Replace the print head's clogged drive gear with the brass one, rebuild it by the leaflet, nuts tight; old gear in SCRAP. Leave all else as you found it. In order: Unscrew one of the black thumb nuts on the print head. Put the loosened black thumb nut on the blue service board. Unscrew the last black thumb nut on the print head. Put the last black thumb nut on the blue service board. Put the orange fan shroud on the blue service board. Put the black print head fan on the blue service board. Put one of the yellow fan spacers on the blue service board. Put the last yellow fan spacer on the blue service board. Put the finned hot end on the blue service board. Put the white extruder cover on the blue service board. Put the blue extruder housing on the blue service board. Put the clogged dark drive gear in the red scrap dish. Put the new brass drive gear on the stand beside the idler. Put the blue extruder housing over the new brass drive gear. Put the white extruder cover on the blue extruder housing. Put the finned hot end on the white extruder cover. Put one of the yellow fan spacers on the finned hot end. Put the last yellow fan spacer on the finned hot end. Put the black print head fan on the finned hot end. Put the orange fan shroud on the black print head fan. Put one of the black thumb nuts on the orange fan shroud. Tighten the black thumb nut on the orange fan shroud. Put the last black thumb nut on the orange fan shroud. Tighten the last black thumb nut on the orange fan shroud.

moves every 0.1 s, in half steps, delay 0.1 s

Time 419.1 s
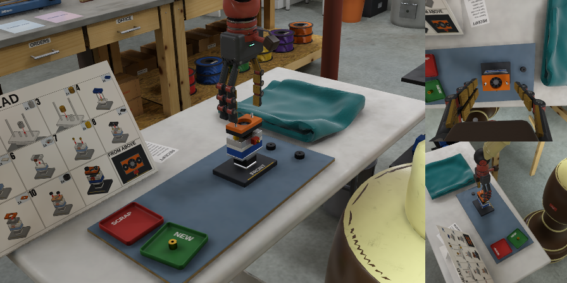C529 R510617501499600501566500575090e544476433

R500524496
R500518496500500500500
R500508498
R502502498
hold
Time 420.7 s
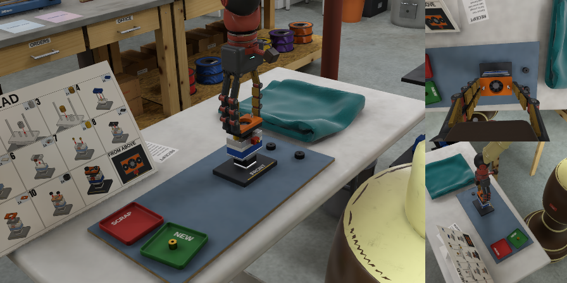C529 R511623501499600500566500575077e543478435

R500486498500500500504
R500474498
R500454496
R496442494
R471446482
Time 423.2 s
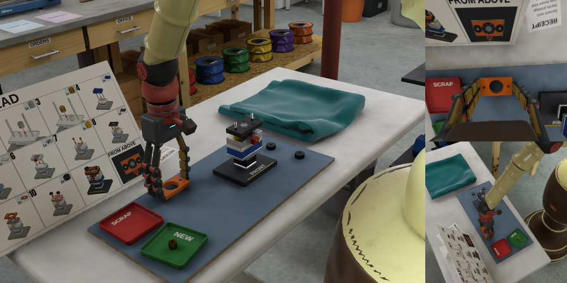C529 R467651480499600500565500576077e513499432

R502496500
hold
R504496500
hold
hold
hold
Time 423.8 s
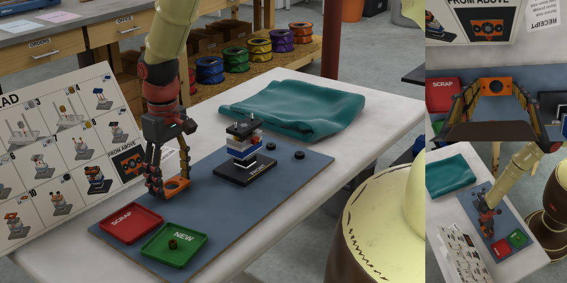C529 R467651480499600500565500576077e513499432

R500504500
R500510500
R502510498
R502506498502500500500
hold
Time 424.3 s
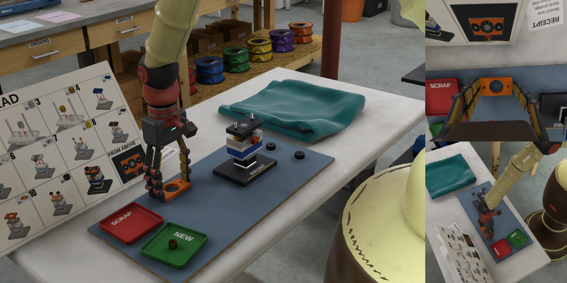C529 R467653480499600501565500576077e513501433

hold
hold
hold
R502500498500500500513
hold
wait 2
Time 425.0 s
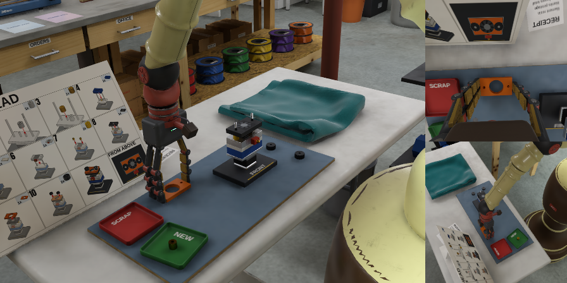C529 R467654480499600500565500576079e513501433

R500496498
hold
R500492498
R502486498
R502472500
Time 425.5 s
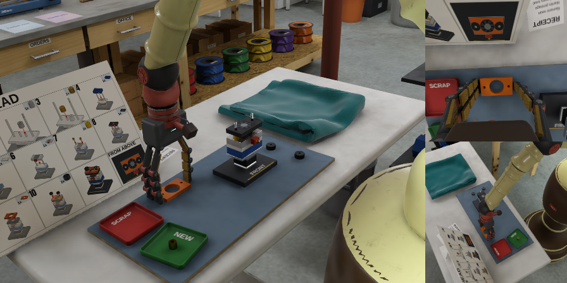C529 R467653480499600501565500576090e513501432

R502456500
R500440498
R500430498
R506418500
R516406505
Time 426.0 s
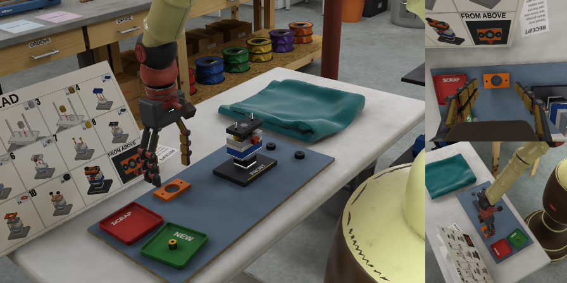C529 R468638480499600501565500576090e517490428

R531402514
R551408523
R568422532
R580438539
R589454544
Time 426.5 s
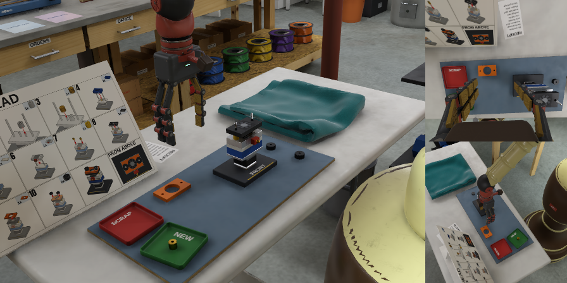C529 R481617486499600501565500576090e530476425

R595468546
R595480546
R589490544500502498500
R578500539
R562508528
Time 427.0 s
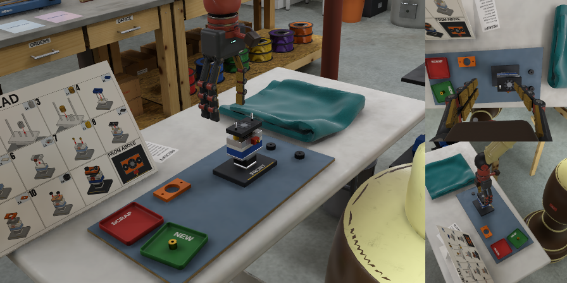C529 R504612498499600500566501575090e543473429

R543512519
R523512510
R510510503
hold
hold
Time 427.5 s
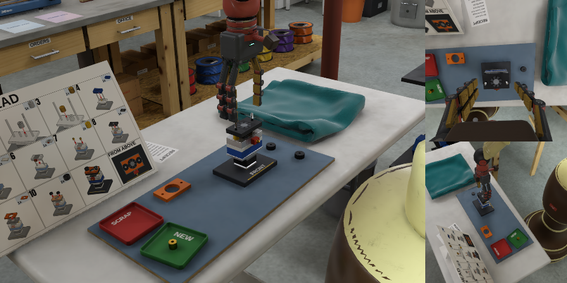C529 R511616501500600500566500575090e545475432

hold
hold
hold
R500496496
R500496494
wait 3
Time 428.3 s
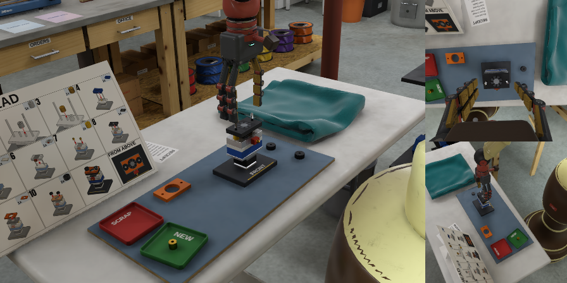C529 R511616501500600501566500575090e545474431

R500512498
R500528498
R500540498
R500538500
R500526498
R502512496
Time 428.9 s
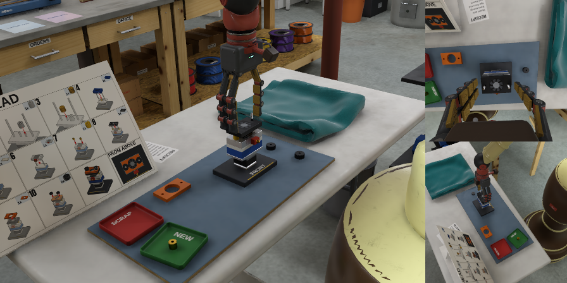C529 R510624501500600500566500575090e543480435

R502502496
hold
hold
hold
R500496496500500500482
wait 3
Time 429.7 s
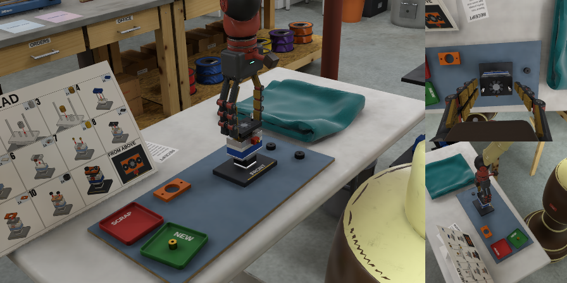C529 R510625501500600501566500575090e543480436

hold
hold
hold
hold
hold
hold
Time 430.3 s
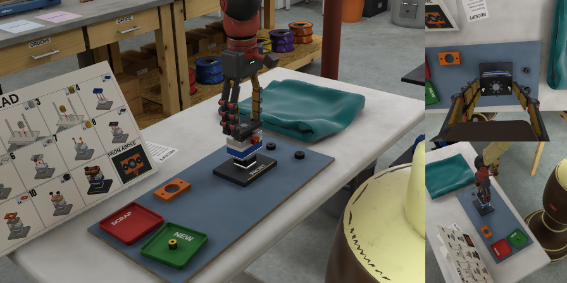C529 R510625501500600500566500575077e543480436

R500496498500500500493
R500496498500500500504
R500488498
R500474498
R502452498
R502432496
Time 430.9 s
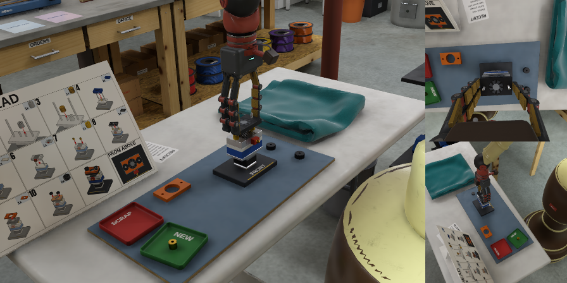C529 R511621501500600500566500575077e544477434

R499434478
R494458443500500500500
R489490413
R486514401
R488532399
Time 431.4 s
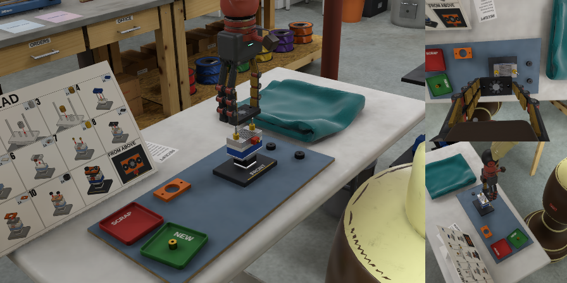C529 R509614486500600501566499575077e545468422

R490546403
R492556409
R491566417
R492576431500498502500
R495584448
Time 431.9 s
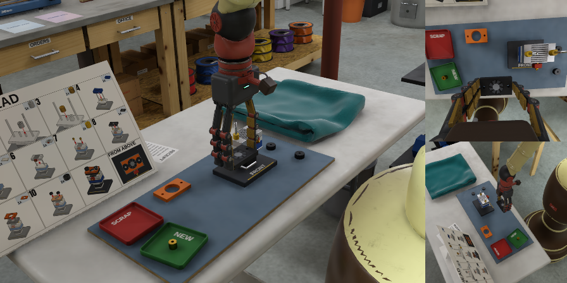C529 R506630464500600501565499576077e538472419

R498584464
R499576480
R501558490
R500540496
R502524498
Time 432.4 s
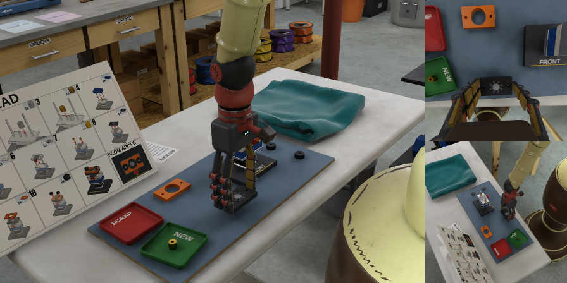C529 R505649459499600501565500576077e531483425

R502512500
R500504500
hold
hold
hold
R502504498
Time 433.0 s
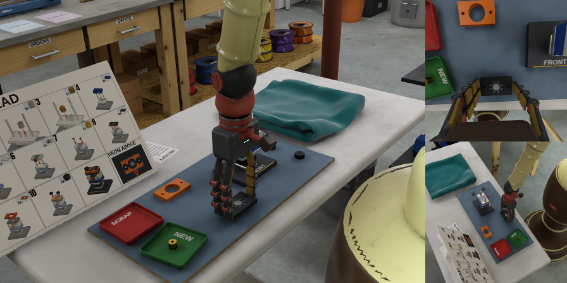C529 R505651459499600501565500576077e531485426

R502510498
R502510498
R500506498
hold
R502498498
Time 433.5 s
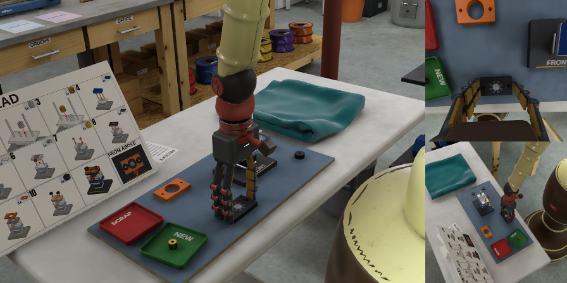C529 R505653459499600501565500576077e530487427

R502498498500500500500
hold
R500498498500500498513
Re489500513
hold
R502498500
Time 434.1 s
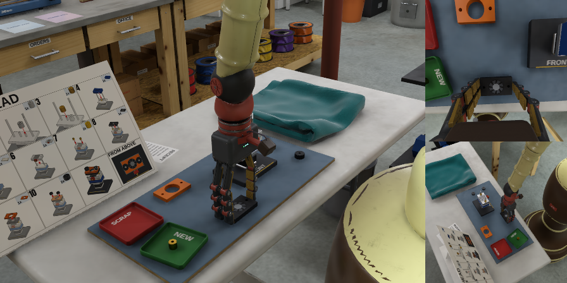C529 R505653459500600501565500576078e529487428

hold
hold
R500496498
R500486498
R500476498
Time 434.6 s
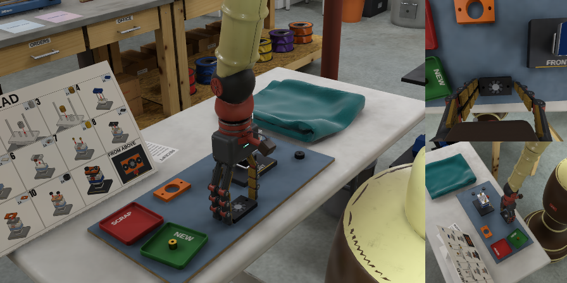C529 R505653459500600501565499576090e529486427

R502468498
R502468498
R500478498
hold
R500498500
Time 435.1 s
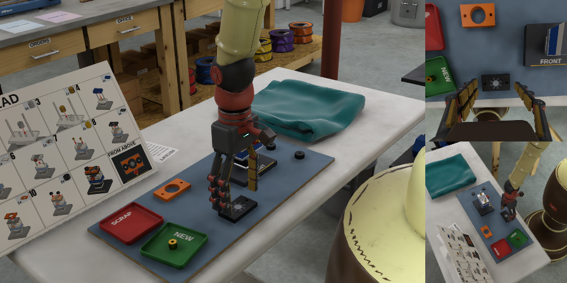C529 R505647459500600501565499576090e531482425

hold
hold
R502496498
hold
R502496498
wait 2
R502482500500500502460
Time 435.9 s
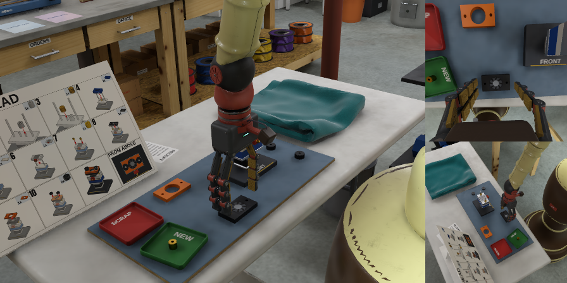C529 R505647459500600501565499576090e531482425

R502462502500500502460
R501432508500500500460
R503410516
R502398534
R503400552498500500460
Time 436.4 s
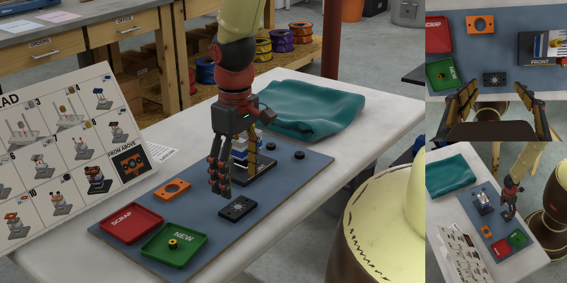C529 R505632462499600501565500576085e538471418

R501414572498500500460
R500428588500502500460
R502448596500502498461
R504466596
R503488582
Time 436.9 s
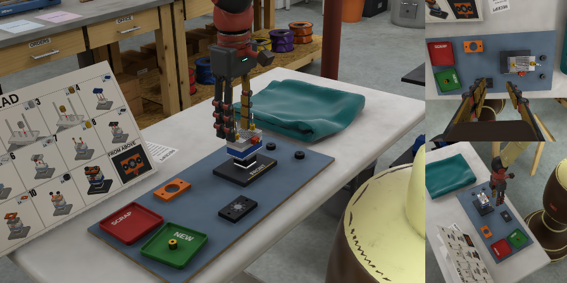C529 R506614483499600500565500576042e543469423

R502502566
R501508540
R503510518
hold
R500500498
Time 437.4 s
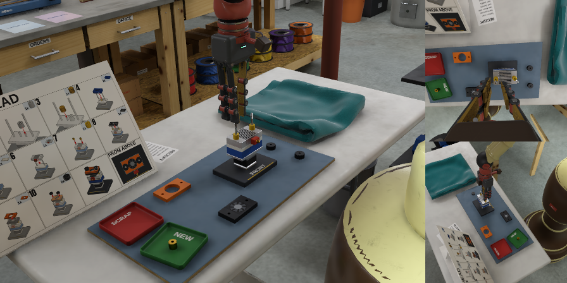C529 R506616496500600500565500576026e542473429

hold
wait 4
R500496496
hold
hold
hold
